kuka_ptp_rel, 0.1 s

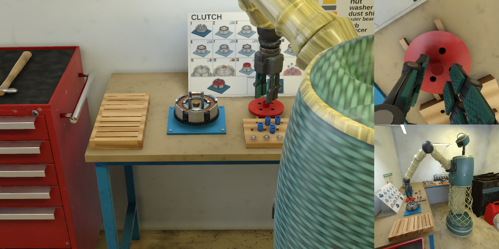R joints 122 27 -59 103 63 -43 7, 380 -812 72, 0 0 -100, -90 44 0, 34. Torso joints 726. Base. Camera 103 688 895, 30 -80 -53, -94 -34 -3

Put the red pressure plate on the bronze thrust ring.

PTP_REL {A1 -0.18, A2 0.28, A3 0.33, A4 -0.11, A5 0.13, A6 0.31, A7 -0.11}
